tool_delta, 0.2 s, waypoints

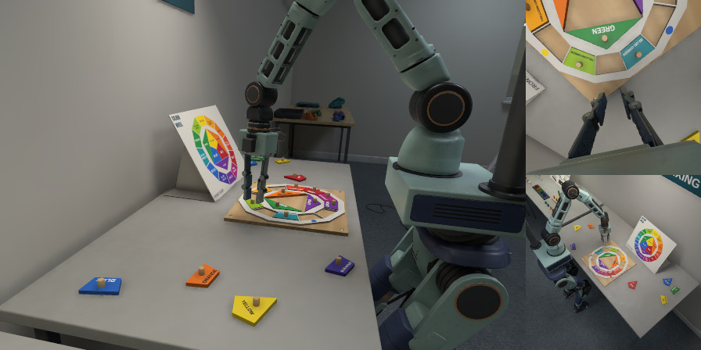R -12 338 912, -4 100 -6, 81 0 -58, 33. Base. Camera 427, 1 29 96, 100 -4 0

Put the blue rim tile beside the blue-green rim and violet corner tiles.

R435492504500496495500 B500500500
